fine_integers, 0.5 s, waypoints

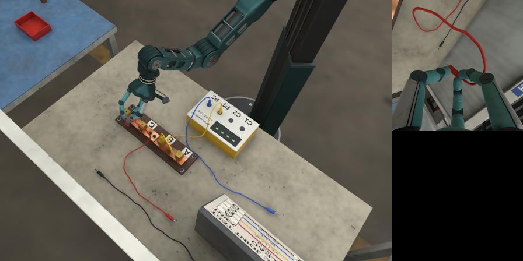R 595 407 258, 49 63 -60, 29 53 80, 13, tips 0 -25 152, 10 6 151, -8 4 149. Base. Camera 400 961 1228, -4 -46 -89, -100 2 4
59510,40650,25830,7043,24437,11887,1349,0,-2515,15223,964,556,15081,-767,443,14919,0,0,0

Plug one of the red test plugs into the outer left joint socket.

59499,40548,25885,7046,24432,11906,0,0,-2510,15257,-166,-96,14388,193,-134,14272,-10926,-575,1096
